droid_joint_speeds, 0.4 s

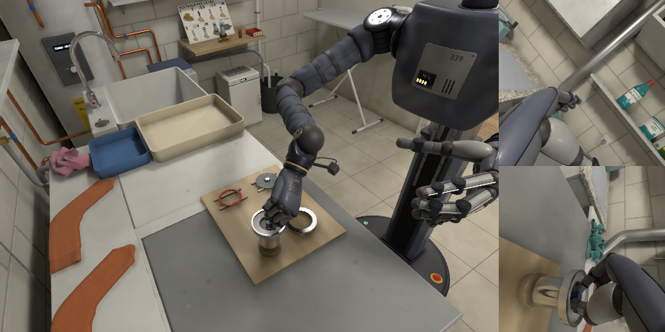R joints 60 22 -71 91 25 -60 -1, 647 -31 121, 53 -31 -79, 52 86 1, 2, tips 15 35 124, 16 59 125, 7 45 62, -10 43 56, -22 42 51. L joints 28 45 -15 133 12 -57 128, 571 212 418, 72 -70 -2, -70 -72 -4, 96, tips 15 12 123, 21 -106 124, 4 -106 125, -13 -107 122, -28 -104 102. Torso joints 758. Base. Camera 904 351 684, -38 -67 -64, -84 54 -8

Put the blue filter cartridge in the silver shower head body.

[0.00, 0.00, 0.00, -0.01, 0.00, 0.00, 0.00, 0.94, 0.000, -0.024, 0.005, -0.002, 0.024, 0.006, 0.000, 0.000, 0.000, 0.000, 0.000, 0.000, 0.000, 0.000, 0.000, 0.00, 0.00, 0.00, 0.00, 0.00, 0.00, 0.00, 0.00, 0.000, 0.000, 0.000, 0.000, 0.000, 0.000, 0.000, 0.000, 0.000, 0.000, 0.000, 0.000, 0.000, 0.000, 0.000, 0.000, 0.000, 0.000, 0.000]
